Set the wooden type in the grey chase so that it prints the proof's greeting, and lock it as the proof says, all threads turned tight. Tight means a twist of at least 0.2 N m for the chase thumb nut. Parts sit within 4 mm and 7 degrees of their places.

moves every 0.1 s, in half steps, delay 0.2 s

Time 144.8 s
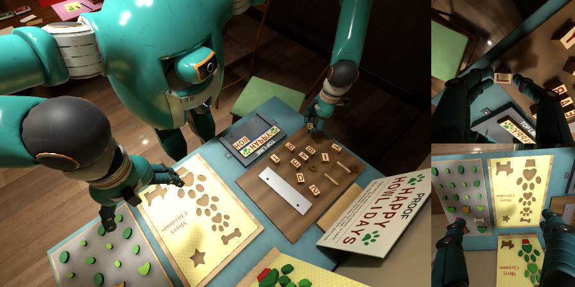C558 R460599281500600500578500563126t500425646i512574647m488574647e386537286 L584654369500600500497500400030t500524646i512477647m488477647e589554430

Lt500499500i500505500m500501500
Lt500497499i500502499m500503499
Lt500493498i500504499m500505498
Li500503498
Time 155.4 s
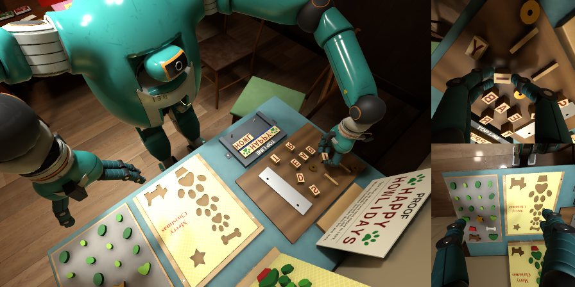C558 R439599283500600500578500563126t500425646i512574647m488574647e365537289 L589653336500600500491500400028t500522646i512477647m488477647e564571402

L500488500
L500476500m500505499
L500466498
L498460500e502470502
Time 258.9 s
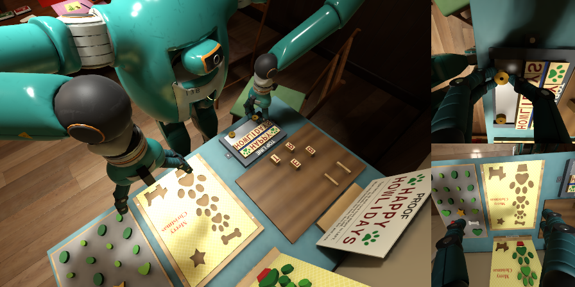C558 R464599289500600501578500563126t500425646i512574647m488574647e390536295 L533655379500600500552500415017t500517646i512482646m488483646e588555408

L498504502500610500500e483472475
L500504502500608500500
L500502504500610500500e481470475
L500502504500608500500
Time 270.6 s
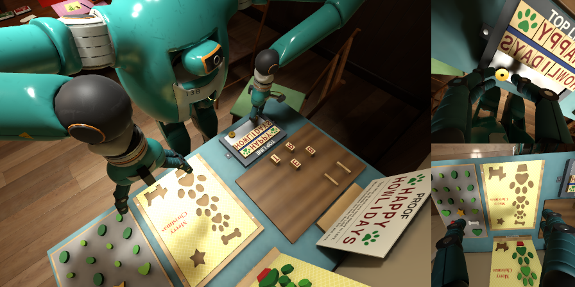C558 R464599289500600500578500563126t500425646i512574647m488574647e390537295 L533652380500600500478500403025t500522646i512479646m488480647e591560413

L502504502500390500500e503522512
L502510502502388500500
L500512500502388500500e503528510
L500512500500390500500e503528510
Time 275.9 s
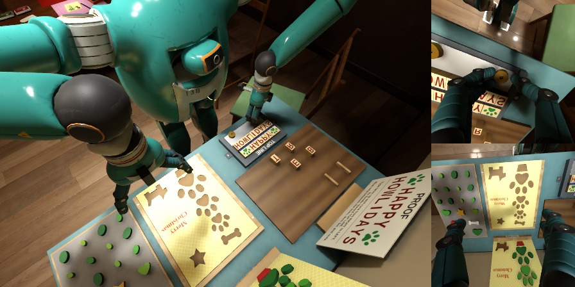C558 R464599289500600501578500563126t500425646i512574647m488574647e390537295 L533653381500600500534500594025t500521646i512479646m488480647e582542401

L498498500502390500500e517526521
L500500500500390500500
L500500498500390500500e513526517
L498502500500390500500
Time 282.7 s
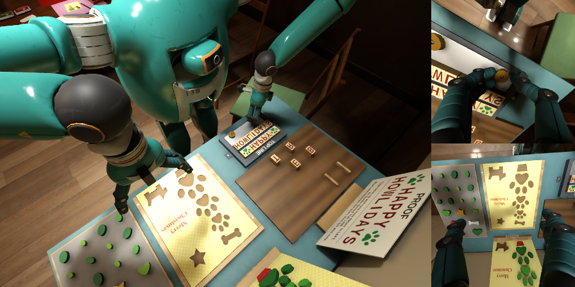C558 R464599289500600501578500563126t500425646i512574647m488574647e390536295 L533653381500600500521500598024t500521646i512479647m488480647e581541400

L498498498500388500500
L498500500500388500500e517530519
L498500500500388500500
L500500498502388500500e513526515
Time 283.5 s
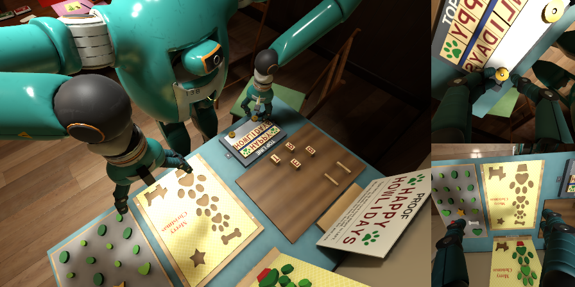C558 R464599289500600501578500563126t500425646i512574647m488574647e390537295 L533652380500600500400500509025t500522646i512479647m488480647e588552408

L500502498502388500500e507524512
L500500498502386500500
L500500498500388500500e507522512
L500502500500386500500
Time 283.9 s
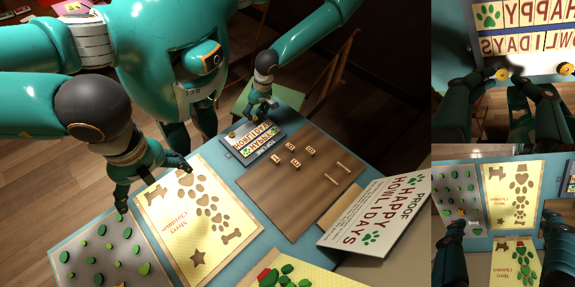C558 R464599289500600500578500563126t500425646i512574647m488574647e390536295 L533652380500600500427500432025t500522646i512479647m488480647e590557412

L502500500500388500500e507522512
L502502500500388500500
L502508500502388500500e503526512
L502512500502388500500e503528510
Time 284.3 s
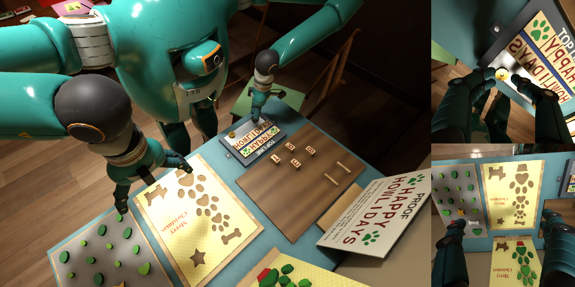C558 R464599289500600501578500563126t500425646i512574647m488574647e390537295 L533652380500600500504500400025t500522646i512479647m488480647e591563414

L500512500500390500500e503530510
L500512500500400500500e505530510
L502506500500420500500t500496500i500504500m500505500e503520510
L502504500500454500500t500495500i500505500
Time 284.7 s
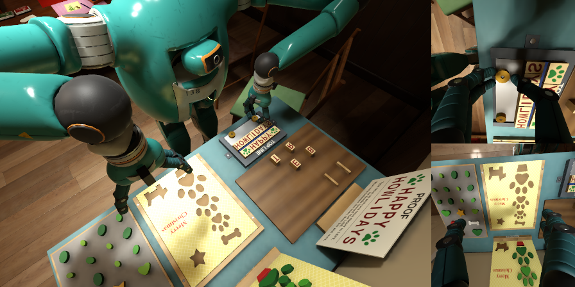C558 R464599289500600501578500563126t500425646i512574647m488574647e390536295 L533654380500600500569500427025t500522646i512479647m488480647e592568416

L500502500t500495500i500505500m500506500
Lt500499500i500501500m500501500
Lt500491496i500507497m500508497
Lt500483492i500513495m500514494
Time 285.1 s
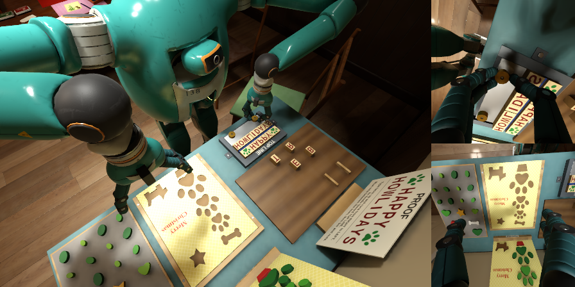C558 R464599289500600500578500563126t500425646i512574647m488574647e390536295 L534655380500600500586500450018t500518646i512483647m488483647e592571418

L500500500500506500500t500477489i500518493m500519492
L500500500500532500500
L500500500500564500500i500518493
L500500500500592500500e497478486
L498500500500608500500
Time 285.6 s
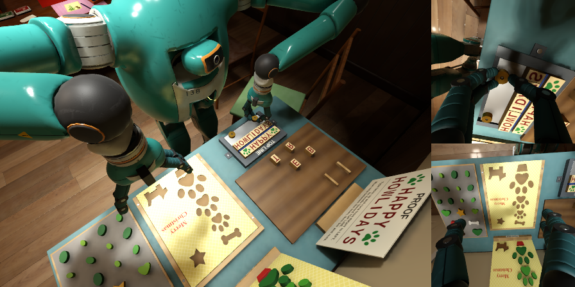C558 R464599289500600501578500563126t500425646i512574647m488574647e390536295 L533655380500600500577500436015t500517645i512484646m488485646e592570417

L498500500498614500500e495472484
L500498500498614500500
L500498500498616498500
L500500500500616498500e493476482
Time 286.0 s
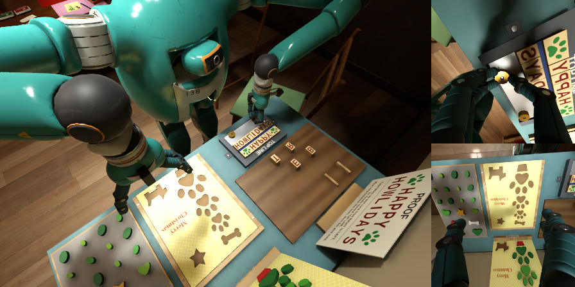C558 R464599289500600500578500563126t500425646i512574647m488574647e390536295 L533655380500600500497500400015t500517645i512484646m488485646e591564413

L500500500500616500500e491468480
L500500500498614500500
L500500500498614500500
L500498500500614500500e489470481
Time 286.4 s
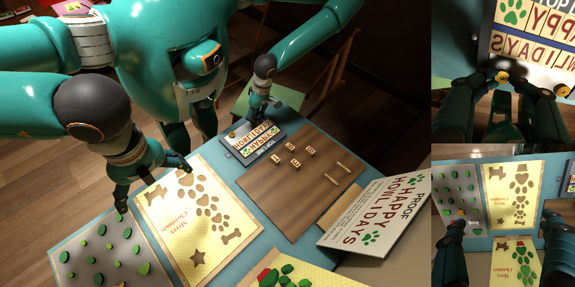C558 R464599289500600500578500563126t500425646i512574647m488574647e390536295 L533655380500600500429500430015t500517645i512484646m488485646e590560410

L500498500500616500500
L500500500498614500500e487468481
L500500500498616502500
L500498500500614502500
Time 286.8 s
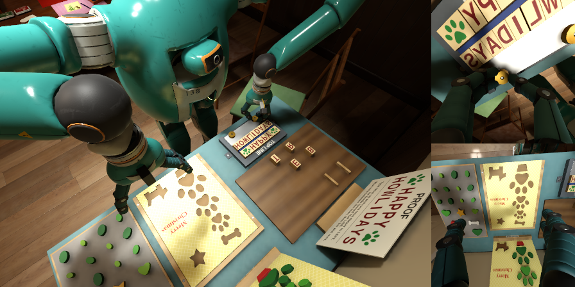C558 R464599289500600501578500563126t500425646i512574647m488574647e390536295 L533655380500600500400500508015t500517645i512484646m488485646e587554406

L500498500500616500500e479466475
L500500500500614500500t500480491i500516494m500515494
L500500502500616500500t500479490i500516493e474462471
L500498502500614502500t500478490i500517493m500517493
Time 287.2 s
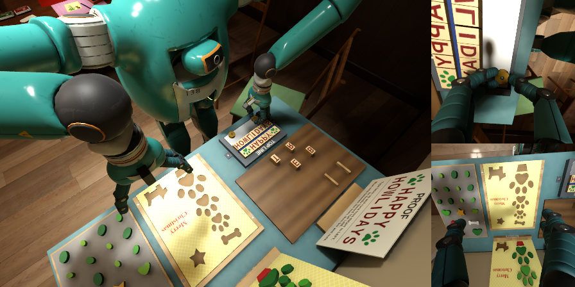C558 R464599289500600500578500563126t500425646i512574647m488574647e390536295 L533655380500600500450500587015t500517645i512484646m488485646e583545401

L500498502500602502500e489486491
L498500502500582500500i500518492
L498500502500550500500
Li500520492m500514494
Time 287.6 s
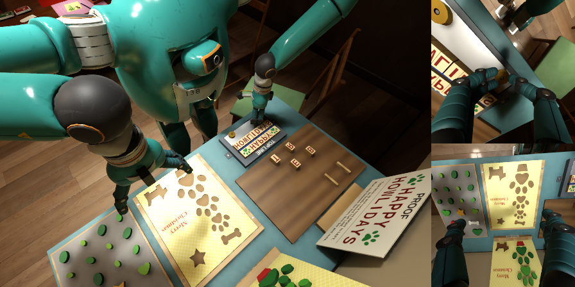C558 R464599289500600501578500563126t500425646i512574647m488574647e390537295 L534655380501600500521500598015t500516645i512482646m488487646e579541397

L494498502
hold
Lt500484493i500516494m500509496
L494498502500502500500t500494498i500506498m500503499
Lt500501500i500499500m500499500
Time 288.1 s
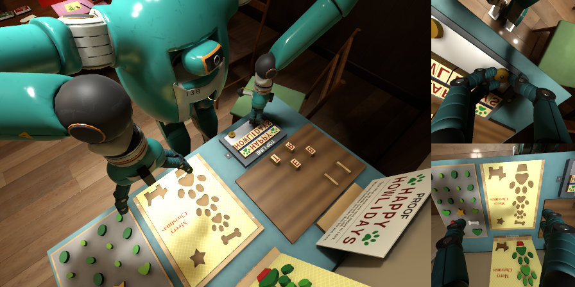C558 R464599289500600501578500563126t500425646i512574647m488574647e390537295 L534655380500600500529500596014t500516645i512482647m488488646e579540397

Lt500502500i500498500m500498500
Lt500503500i500497500m500497500
L494498502500500502500t500504500i500496500m500496500
L496496502t500505500m500491500
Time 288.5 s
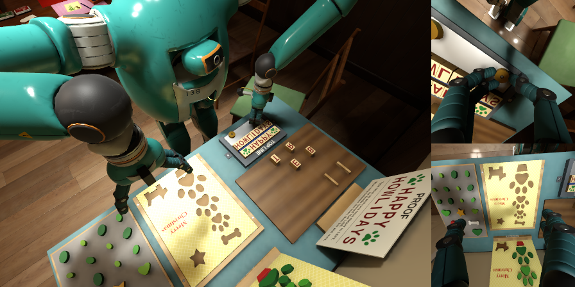C558 R464599289500600501578500563126t500425646i512574647m488574647e390537295 L534655380501600500530500595018t500518645i512480647m488486646e579540397

L498486502i500499500m500491500
L498476500t500504500i500499500m500491500
L500462498500498500500t500511500i500490500m500488500
L498452496500492500500t500504500i500496500m500497500
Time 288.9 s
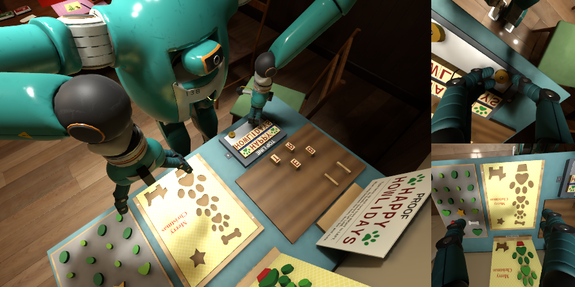C558 R464599289500600501578500563126t500425646i512574647m488574647e390537295 L533653381500600500530500595030t500524645i512476647m488477646e578537398

L493436490500482500500t500510500i500490500m500492500
L491426482502470498500t500515500i500485499m500486500
L487426481502464498500t500523500i500477499m500478500
L485432483500462500500t500518500i500481500m500482500e477448525
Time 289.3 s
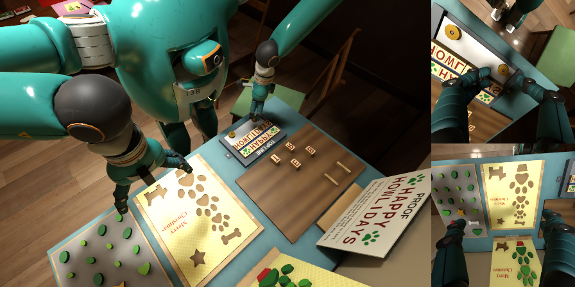C558 R464599289500600501578500563126t500425646i512574647m488574647e390537295 L533643379500600500524500597044t500531645i512470647m488470646e577529402

L485440487500466500500m500489500
L488450493500474500500
L492466496502482500500
L496478498500488500500t500501500
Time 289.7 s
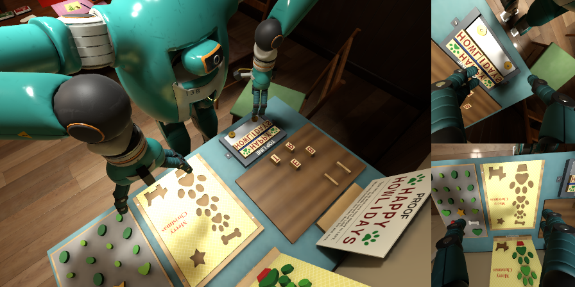C558 R464599289500600500578500563126t500425646i512574647m488574647e390536295 L529628376500600500497500600088t500553646i512448647m488448647e572518408

L498490498500494500500
hold
hold
hold
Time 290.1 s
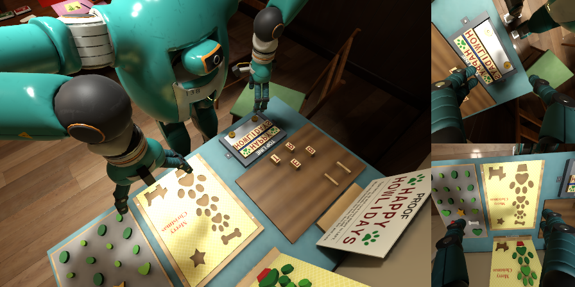C558 R464599289500600501578500563126t500425646i512574647m488574647e390536295 L528622375500600500487500599090t500554646i512447647m488447647e571515410

L504512502500488500500t500491500i500507500m500508500
L508532506500472500500t500488500i500511500m500511500
L513568513500448500500t500489500i500511500m500511500
L517596521500428500500t500494500i500511500m500511500e534574462
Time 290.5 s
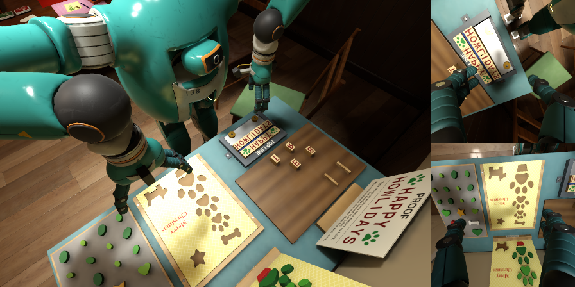C558 R464599289500600500578500563126t500425646i512574647m488574647e390536295 L528624376500600500480500598083t500550646i512450647m488451647e571515410

L515594521500432500500t500496500i500512500m500512500
L513576517500446500500t500496500i500512500m500512500
L507546510498468500500t500492500i500512500m500512500
L500524504t500488500i500507500m500506500
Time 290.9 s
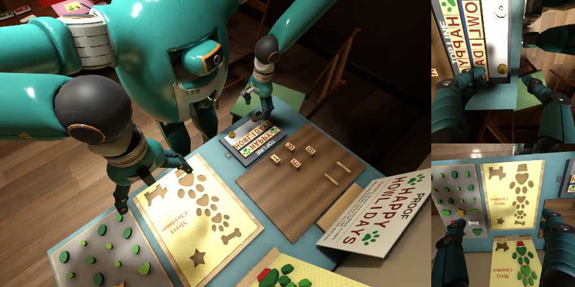C558 R464599289500600500578500563126t500425646i512574647m488574647e390536295 L532644380500600501436500577057t500541646i512466647m488467647e578532402

L500510500500498500500t500488500i500506500m500506500
Lt500498499i500503499m500503499
Lt500493498i500510498m500510498
L500500500t500498500i500501500m500501500
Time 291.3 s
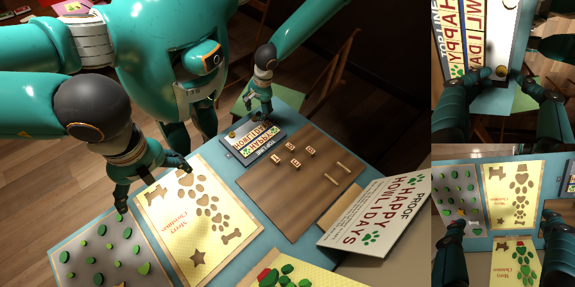C558 R464599289500600500578500563126t500425646i512574647m488574647e390536295 L532648380500600500431500573038t500529646i512474647m488475647e579536401

Lt500490498i500505499m500505499
Lt500500501i500498501m500498501
Lt500500501
hold
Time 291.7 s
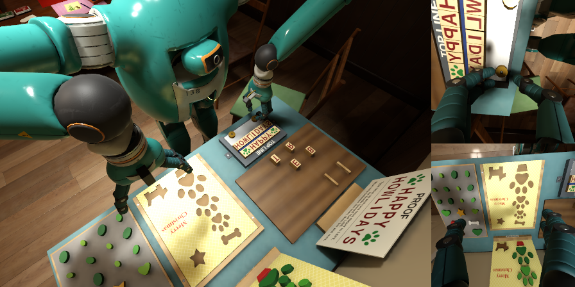C558 R464599289500600501578500563126t500425646i512574647m488574647e390536295 L532648380500600500431500573028t500523644i512479646m488479646e579536401

Li500499500
Lm500499500
Lt500497500i500502500m500502500
L502510500t500496499i500503499m500503499
L502522502t500498500i500502500m500502500
L502526502t500496499i500503499m500503499
L500522500t500499500i500501500m500500501
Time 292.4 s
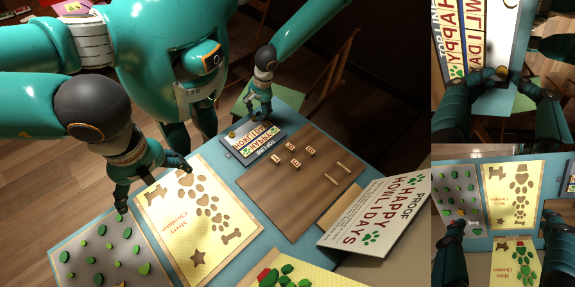C558 R464599289500600500578500563126t500425646i512574647m488574647e390536295 L533649380500600500431500573027t500522645i512479646m488479646e580537401

L500516500
L500512500t500499500i500501500m500502500
L500510500t500496501i500504501m500506500
L500506500500502500500
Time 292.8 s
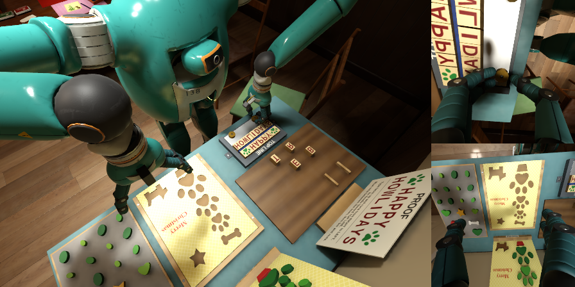C558 R464599289500600500578500563126t500425646i512574647m488574647e390536295 L533654380500600500431500573024t500521645i512480646m488480647e581542399

Lt500496500i500504500m500501500
Lt500497499i500502499m500503499
Lt500488495i500509497m500510496
L500500500500502500500t500480491i500515494m500517494e496496496
L500500500500518500500t500484493i500512495m500514495e492490492
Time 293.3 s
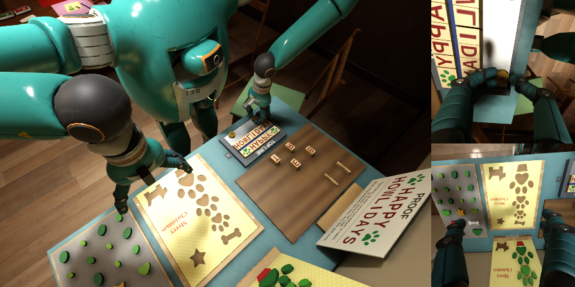C558 R464599289500600501578500563126t500425646i512574647m488574647e390536295 L533655380500600500432500573018t500517646i512483647m488483647e581543399

L500500500500540500500t500484493i500513495m500514495
L500500500500554500500t500483493i500514495m500514495
L500500500498560500500t500481491i500516494m500516494e500498500
L500500500498544502500t500479490i500518493m500516493
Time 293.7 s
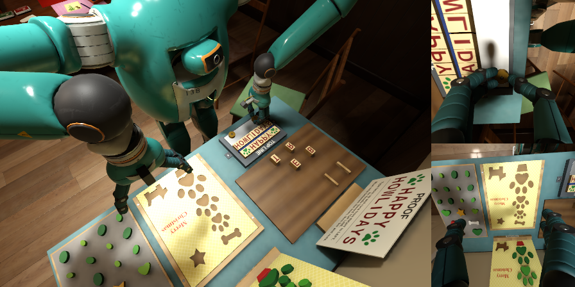C558 R464599289500600501578500563126t500425646i512574647m488574647e390536295 L533655380500600500448500585016t500516645i512483646m488484646e579541397

Lt500478489i500519492m500517493
L498500498500504500500i500520492m500515494
L496500498
L496500498500502500500
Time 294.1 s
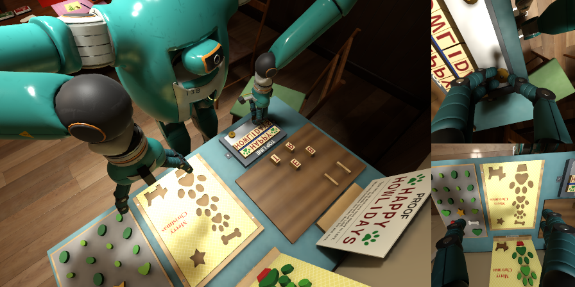C558 R464599289500600501578500563126t500425646i512574647m488574647e390536295 L534655381500600500470500596014t500516645i512482647m488486646e579540398

L496500498500534500500e506508504
L498500498500572500500
L496500500498562502500
L494500498498528502500t500480491i500523491m500512495
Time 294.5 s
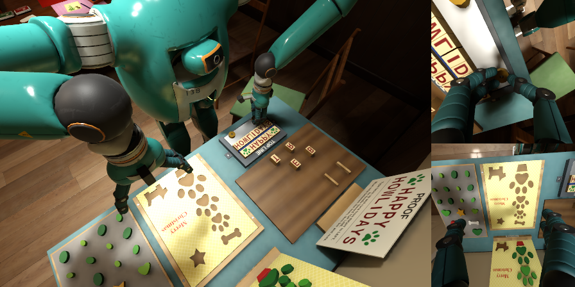C558 R464599289500600500578500563126t500425646i512574647m488574647e390536295 L534655381501600501496499600013t500515644i512481647m488488646e579540397

Li500524490m500509496
Lt500484493i500520492m500511495
L490506503500504502500e504512498
L490506501500534502500t500484493i500521492m500512494e510518503
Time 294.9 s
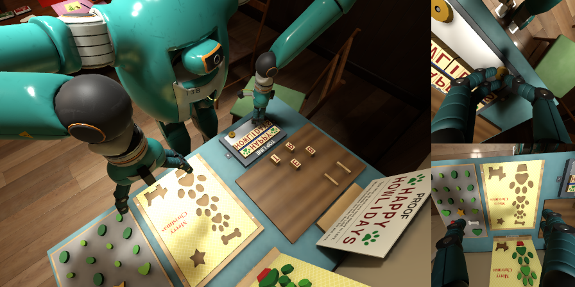C558 R464599289500600501578500563126t500425646i512574647m488574647e390536295 L534654380501600500508500600007t500510642i512482647m488491645e578539397

L492506500500572502500e506512500
L492506502500564502500e502508498
L490506503498530502500e502508498
L490506505e504510498
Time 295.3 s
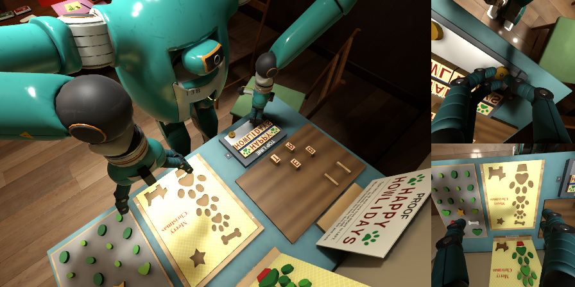C558 R464599289500600501578500563126t500425646i512574647m488574647e390536295 L535654380501600500542499591006t500509642i512481648m488492644e579539398

hold
hold
Lm500509496
Lt500489495i500517493m500505498
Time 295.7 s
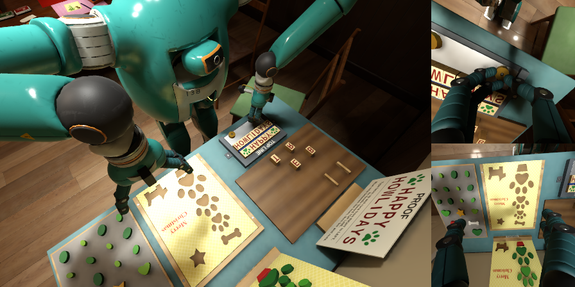C558 R464599289500600501578500563126t500425646i512574647m488574647e390537295 L535654380501600500545500589005t500510642i512481647m488494644e579539398

Lt500502500i500506497m500494501
L490508507502502504500t500513503i500497499m500484503
L490506507t500515503i500495499m500482503
L490502507t500518504m500479504
L496492504t500516504m500484503
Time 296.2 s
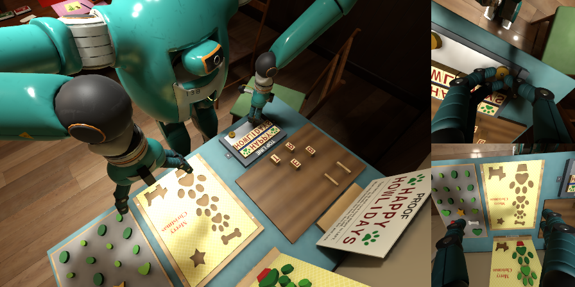C558 R464599289500600501578500563126t500425646i512574647m488574647e390537295 L535654380501600500546500589009t500512642i512479647m488491643e579539397

L500476500t500507501i500496500m500491501
L500462498500496500500t500509500i500489500m500490500
L498450496500492500500t500502499i500494500m500498499
L493438488500482500500t500509499i500489500m500492499
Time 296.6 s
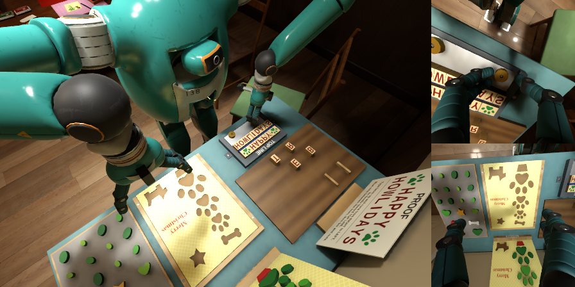C558 R464599289500600500578500563126t500425646i512574647m488574647e390537295 L533652381500600500546500589038t500529646i512476646m488472647e579538398

L491428482500472500500t500515500i500484500m500485500
L487426481500464500500t500521500i500478500m500479500e477442527
L483430483502462500500e475446521
L485442487502466500500i500491500
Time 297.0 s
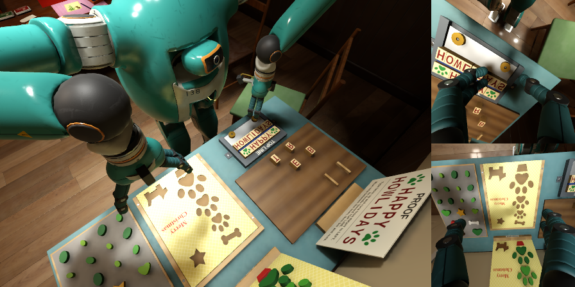C558 R464599289500600500578500563126t500425646i512574647m488574647e390537295 L532636378500600500531500595066t500543646i512459647m488459647e575523406

L488450493500472500500
L492464496500482500500i500499500
L496478498500488500500
L498490498
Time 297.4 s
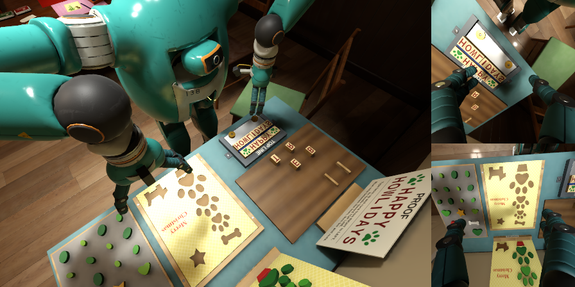C558 R464599289500600501578500563126t500425646i512574647m488574647e390537295 L529625375500600500509500600090t500554645i512447647m488447647e572517410

hold
hold
hold
hold
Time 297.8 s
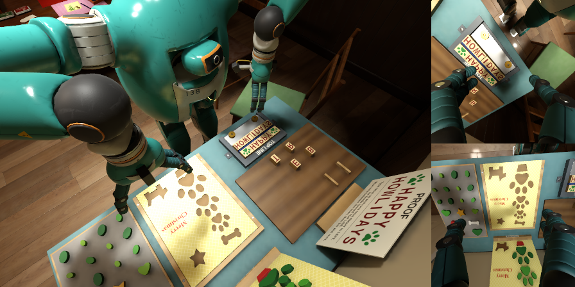C558 R464599289500600500578500563126t500425646i512574647m488574647e390537295 L528622375500600500504500600091t500555645i512447647m488447647e572515411

hold
hold
hold
hold
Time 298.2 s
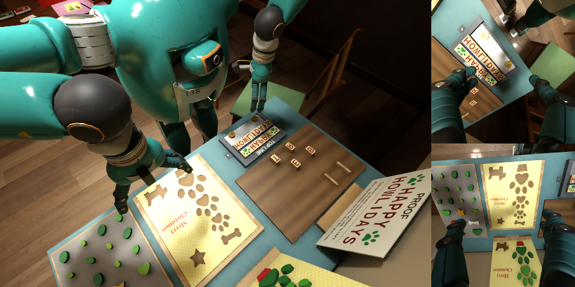C558 R464599289500600500578500563126t500425646i512574647m488574647e390537295 L528622375500600500504500600091t500555645i512447647m488447647e572515411

hold
hold
